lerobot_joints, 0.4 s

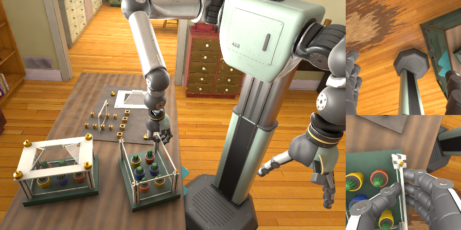R joints 99 16 -126 99 -62 14 10, 445 -113 147, -21 -8 -97, -92 35 17, 0, tips 0 -10 144, 23 6 146, 0 6 146, -23 5 146. L joints 145 60 -140 116 -80 22 -110, 448 383 376, -1 0 -100, 40 -92 0, 126, tips 0 76 145, 23 -74 147, 0 -74 147, -23 -74 147. Torso joints 922. Base. Camera 931 440 847, -56 -56 -61, -74 67 6
{"right_j1.pos": 98.6, "right_j2.pos": 15.9, "right_j3.pos": -126.0, "right_j4.pos": 98.6, "right_j5.pos": -62.4, "right_j6.pos": 14.3, "right_j7.pos": 9.9, "right_grip.pos": 0, "right_thumb_x.pos": 0.0, "right_thumb_y.pos": -9.6, "right_thumb_z.pos": 144.0, "right_index_x.pos": 23.0, "right_index_y.pos": 6.2, "right_index_z.pos": 145.9, "right_middle_x.pos": 0.0, "right_middle_y.pos": 5.5, "right_middle_z.pos": 146.3, "right_ring_x.pos": -23.0, "right_ring_y.pos": 5.2, "right_ring_z.pos": 146.1, "left_j1.pos": 144.8, "left_j2.pos": 60.4, "left_j3.pos": -140.0, "left_j4.pos": 115.9, "left_j5.pos": -80.2, "left_j6.pos": 21.8, "left_j7.pos": -110.1, "left_grip.pos": 100, "left_thumb_x.pos": 0.0, "left_thumb_y.pos": 75.7, "left_thumb_z.pos": 144.9, "left_index_x.pos": 23.0, "left_index_y.pos": -74.1, "left_index_z.pos": 146.5, "left_middle_x.pos": 0.0, "left_middle_y.pos": -74.1, "left_middle_z.pos": 146.5, "left_ring_x.pos": -23.0, "left_ring_y.pos": -74.1, "left_ring_z.pos": 146.5, "t1.pos": 921.7, "forward.pos": 0.0, "left.pos": 0.0, "turn_left.pos": 0.0}

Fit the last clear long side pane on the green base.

{"right_j1.pos": 96.6, "right_j2.pos": 15.3, "right_j3.pos": -126.6, "right_j4.pos": 97.0, "right_j5.pos": -61.5, "right_j6.pos": 13.0, "right_j7.pos": 9.2, "right_grip.pos": 0, "right_thumb_x.pos": 0.0, "right_thumb_y.pos": 6.8, "right_thumb_z.pos": 135.5, "right_index_x.pos": 23.0, "right_index_y.pos": -1.6, "right_index_z.pos": 142.4, "right_middle_x.pos": 0.0, "right_middle_y.pos": -4.0, "right_middle_z.pos": 142.3, "right_ring_x.pos": -23.0, "right_ring_y.pos": -3.9, "right_ring_z.pos": 142.3, "left_j1.pos": 144.6, "left_j2.pos": 60.4, "left_j3.pos": -140.0, "left_j4.pos": 115.9, "left_j5.pos": -79.9, "left_j6.pos": 21.6, "left_j7.pos": -110.1, "left_grip.pos": 100, "left_thumb_x.pos": 0.0, "left_thumb_y.pos": 75.8, "left_thumb_z.pos": 144.9, "left_index_x.pos": 23.0, "left_index_y.pos": -74.1, "left_index_z.pos": 146.5, "left_middle_x.pos": 0.0, "left_middle_y.pos": -74.1, "left_middle_z.pos": 146.5, "left_ring_x.pos": -23.0, "left_ring_y.pos": -74.1, "left_ring_z.pos": 146.5, "t1.pos": 924.4, "forward.pos": 0.1, "left.pos": -0.1, "turn_left.pos": 0.0}
